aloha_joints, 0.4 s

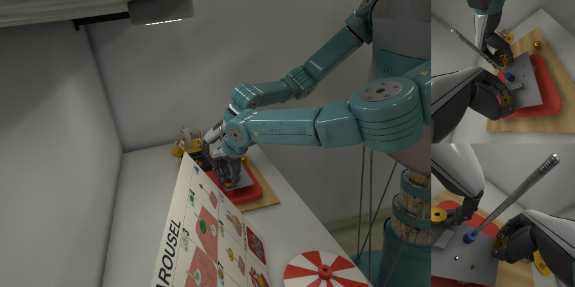R joints 49 16 -47 80 12 -78 51, 598 -134 881, -1 -1 -100, 99 -16 -1, 21, tips 16 28 124, 24 64 125, 6 64 125. L joints 76 11 -89 58 81 -42 -11, 582 -11 882, 0 1 -100, -55 84 1, 21, tips 15 -28 124, 24 -64 125, 6 -64 125. Torso joints 346. Base. Camera 624 678 1338, -2 -90 -44, -99 9 -13
[1.323, 0.189, -1.551, 1.019, 1.421, -0.725, -0.198, 0.22, 0.015, -0.028, 0.124, 0.024, -0.064, 0.125, 0.006, -0.064, 0.125, 0.859, 0.272, -0.827, 1.389, 0.218, -1.355, 0.882, 0.22, 0.016, 0.028, 0.124, 0.024, 0.064, 0.125, 0.006, 0.064, 0.125, 0.346, 0.000, 0.000, 0.000]

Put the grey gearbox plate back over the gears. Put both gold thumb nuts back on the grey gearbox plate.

[1.327, 0.181, -1.617, 1.220, 0.781, -0.903, 0.915, 0.30, 0.015, -0.025, 0.124, 0.024, -0.069, 0.125, 0.006, -0.069, 0.125, 0.901, 0.410, -0.849, 1.351, 0.695, -1.064, 0.203, 0.30, 0.016, 0.025, 0.124, 0.024, 0.069, 0.125, 0.006, 0.068, 0.125, 0.346, 0.000, 0.000, 0.000]
